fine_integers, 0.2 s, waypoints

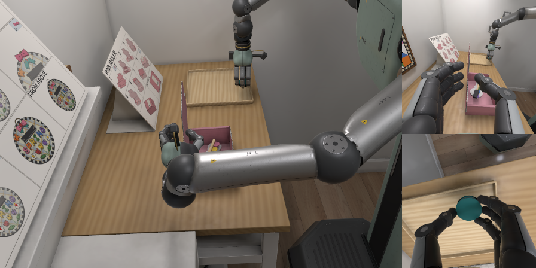R 442 -453 73, -1 0 -100, 13 99 0, 45, tips 0 -32 145, 23 25 147, 0 31 146, -23 16 146. L 659 162 270, 3 -99 -11, -100 -3 0, 20, tips 0 20 145, 23 -18 146, 0 -18 146, -23 -17 146. Base. Camera 573 989 890, 3 -80 -60, -100 0 -6
44157,-45305,7252,-2089,-31240,-15,4537,0,-3199,14488,2303,2457,14684,0,3108,14635,-2303,1617,14617,65947,16210,26971,13098,-12776,11736,2002,0,1982,14502,2303,-1827,14644,0,-1790,14639,-2303,-1741,14645,0,0,0

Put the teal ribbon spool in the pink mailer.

45511,-40360,9637,369,-31298,-19,3029,0,-2535,14369,2303,1972,14584,0,2724,14556,-2303,1330,14523,65942,16219,26958,13083,-12759,11746,2036,0,2003,14487,2303,-1852,14677,0,-1821,14649,-2303,-1774,14656,-2,-3,-1
